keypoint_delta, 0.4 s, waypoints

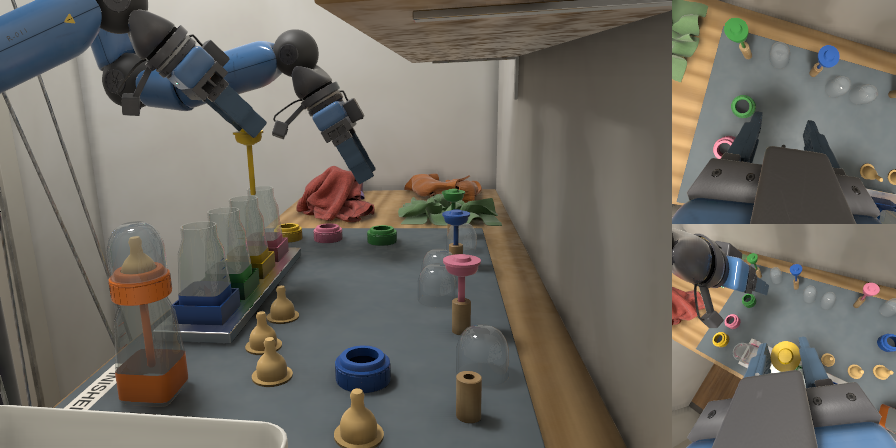R -125 48 806, 64 72 27, 39 0 -92, 42. L 42 144 951, 47 88 -5, -11 0 -99, 60. Base. Camera 306, -1 24 97, 100 5 0

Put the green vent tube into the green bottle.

R481501532490500507495500520 L603526570546472503538471503 B500500500
